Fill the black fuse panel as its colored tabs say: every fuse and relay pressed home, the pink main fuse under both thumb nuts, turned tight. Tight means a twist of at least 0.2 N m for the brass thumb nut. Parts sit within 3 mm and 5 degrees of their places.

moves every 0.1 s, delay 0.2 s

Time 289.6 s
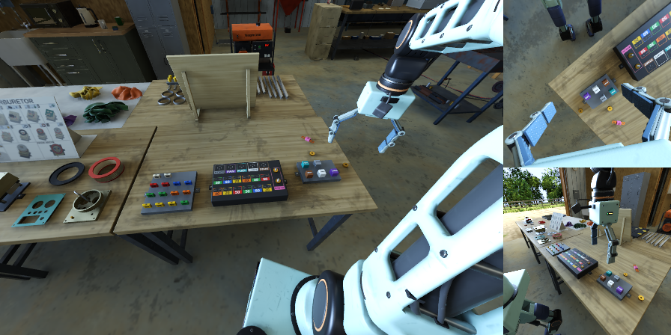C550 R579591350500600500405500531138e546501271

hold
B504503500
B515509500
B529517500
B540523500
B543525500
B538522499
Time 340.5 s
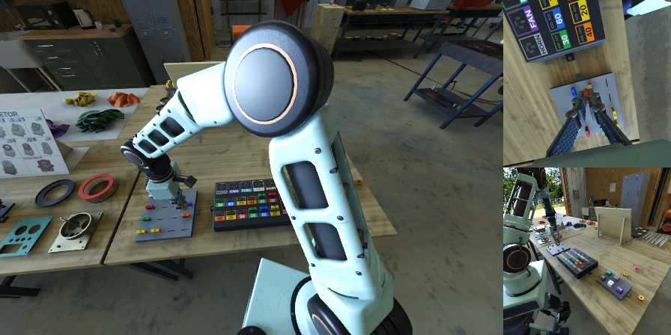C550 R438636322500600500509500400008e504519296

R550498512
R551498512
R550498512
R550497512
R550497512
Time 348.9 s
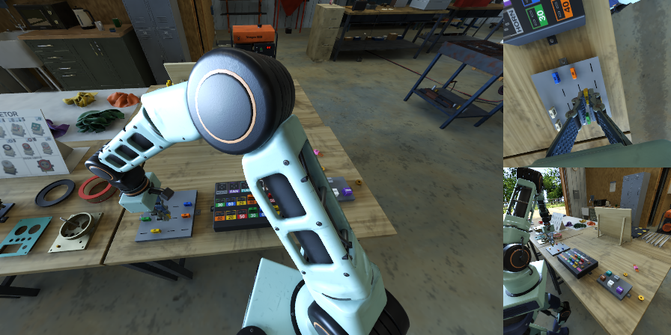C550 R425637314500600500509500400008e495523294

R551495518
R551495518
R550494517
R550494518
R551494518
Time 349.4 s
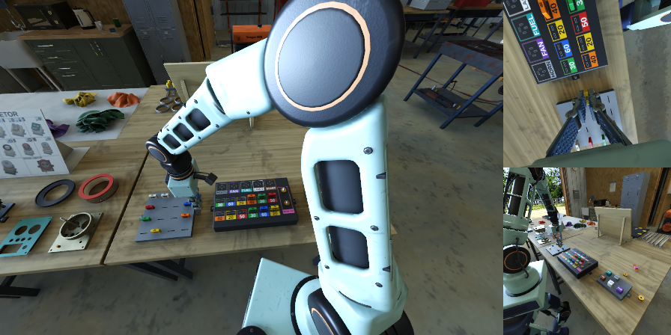C550 R452634323500600500509500400008e514513291

R551496518
R550499517
R544507515
R532517512
R519521508
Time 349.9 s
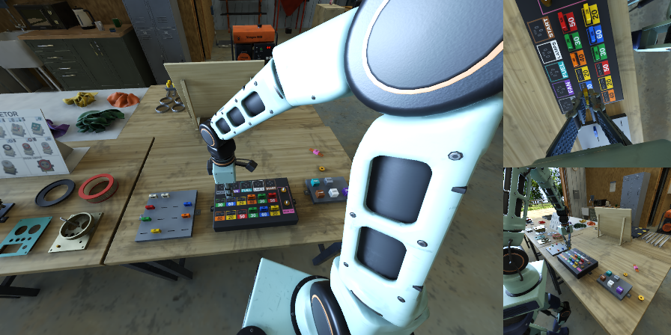C550 R480632333500600500509500400008e528507286

R507517503
R501511500
hold
R500501500
hold
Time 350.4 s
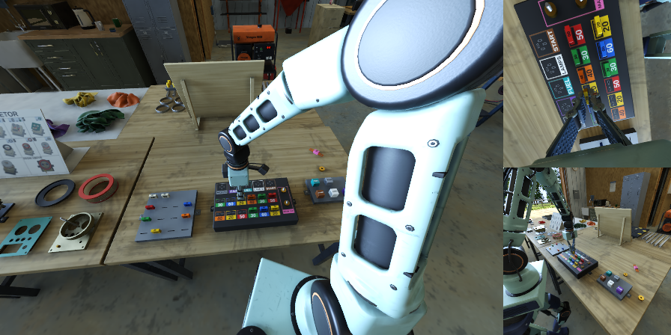C550 R487640335501600499509499400008e530509291

hold
hold
R500501500
R500503500
R500508500
R500512500
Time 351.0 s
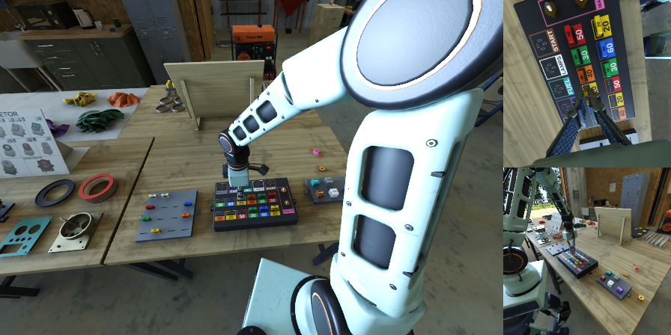C550 R487641335501600500509500400008e530509291

R500511500
R501510500
R501512500
R501513500
R501513500
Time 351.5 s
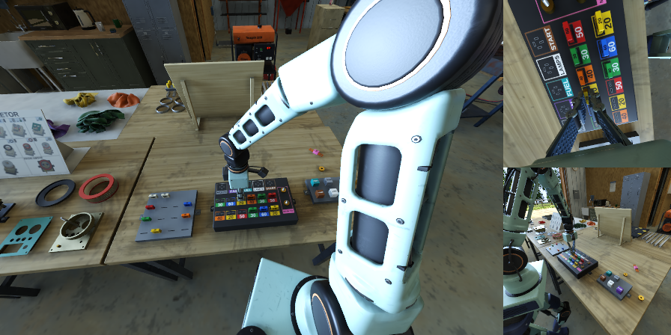C550 R487644336500600500509500400007e529510294

hold
R501506500
R501500500
R501499500
hold
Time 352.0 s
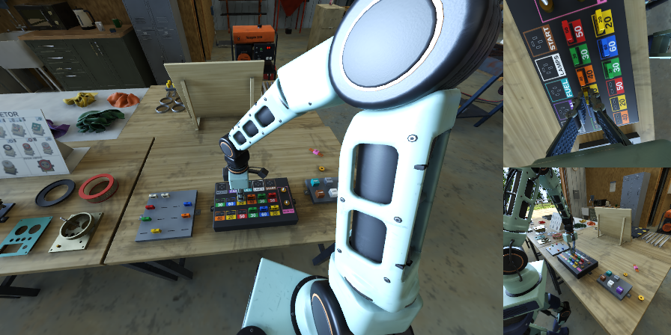C550 R487645335501600500509500400007e529511294

hold
R501498500500500500514
hold
hold
hold
hold
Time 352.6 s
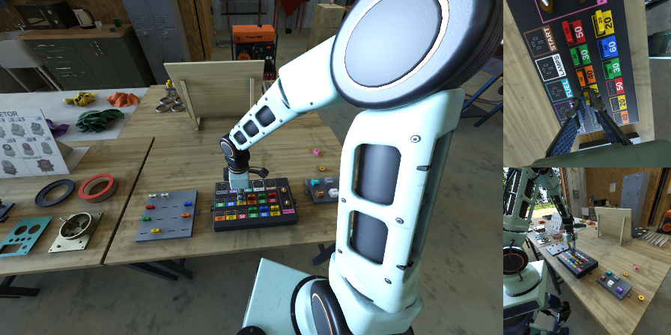C550 R487645335501600500509500400010e530510293

hold
R500496500
R499487500
R490482500
R473482498
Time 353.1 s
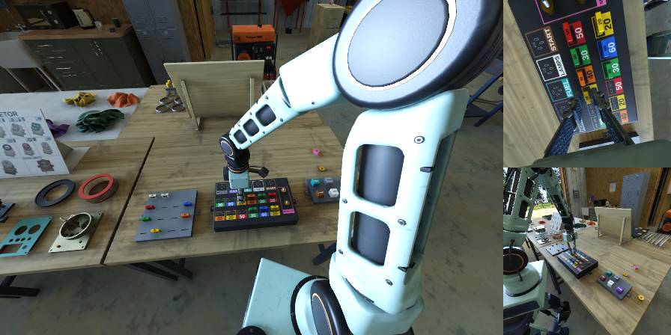C550 R487643335501600500509500400022e530510293

R458488497
R451497496
R449503496
R449505496
R448505496
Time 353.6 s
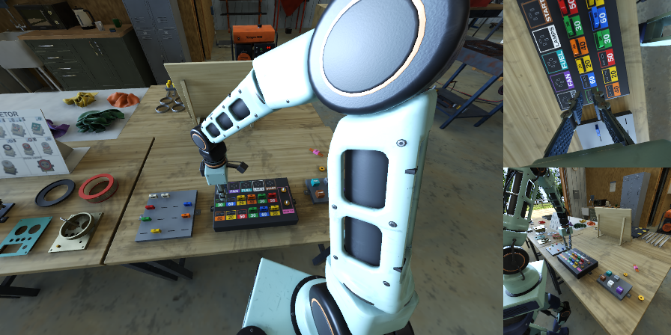C550 R468637334501600500509500400022e524511293

R448505497
R449505496
R448505496
R449504497
R448504496
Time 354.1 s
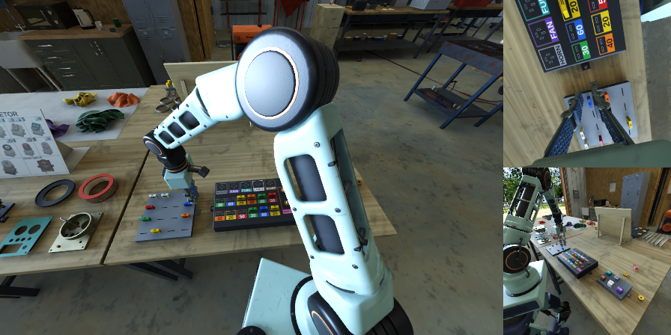C550 R440640332501600500509499400022e507521300

R448505496
R448505496
R449506497
R449507497
R457512497
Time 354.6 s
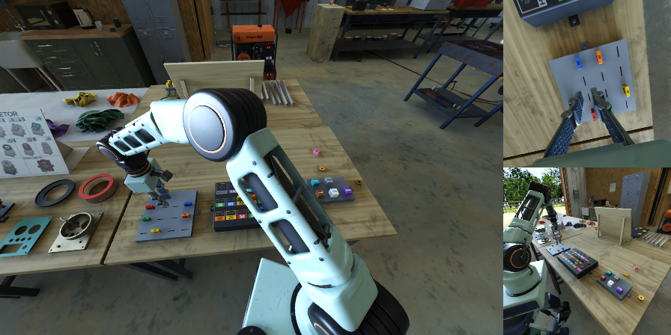C550 R415642330501600500510499400022e488535302

R470519498
R484521500
R494517500
R499510500
R500504501
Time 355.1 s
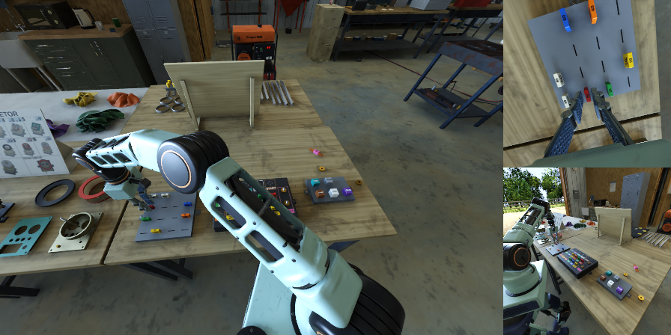C550 R395651329501600500510500400022e473553300

R500501501
hold
hold
hold
R500500500500500500478
hold
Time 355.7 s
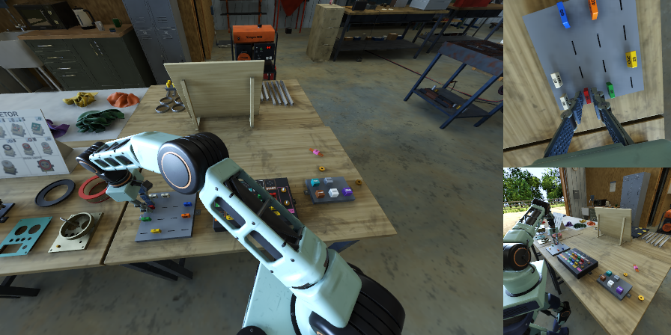C550 R395652329501600500510500400022e472554301

hold
hold
hold
hold
hold
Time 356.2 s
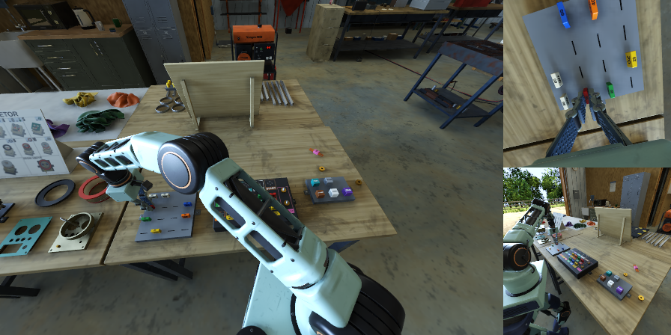C550 R395652329501600500510500400008e472554301

hold
R500495500
R500487500
R509479499
R524476498
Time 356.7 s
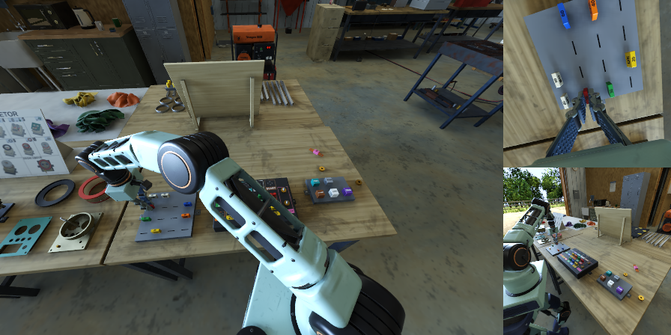C550 R395651329501600500510500400008e472554300

R538478497
R548486496
R551493496
R552494496
R551494496
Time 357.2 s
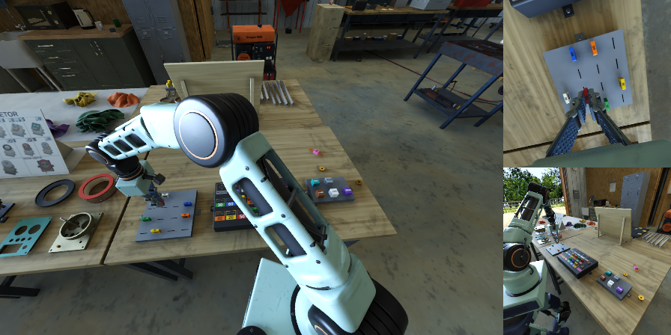C550 R413641327500600501510501400008e485536300

R552495496
R552495496
R551494496
R551494496
R552494496
